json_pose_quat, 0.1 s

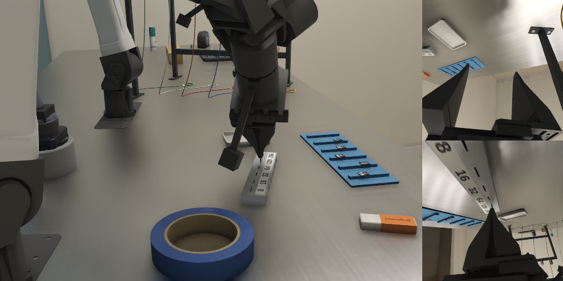R 343 -29 36, 13 58 -80, -98 21 0, 0. L 333 238 136, 40 -18 -90, 49 87 4, 75. Camera 287 -673 287, -3 94 -34, 100 2 -3
{"right": {"position": [0.343, -0.029, 0.036], "rotation": [0.244, -0.596, 0.739, 0.196], "gripper": 0.000}, "left": {"position": [0.333, 0.238, 0.136], "rotation": [0.222, 0.251, 0.941, -0.037], "gripper": 0.075}}

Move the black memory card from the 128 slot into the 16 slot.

{"right": {"position": [0.343, -0.029, 0.043]}}
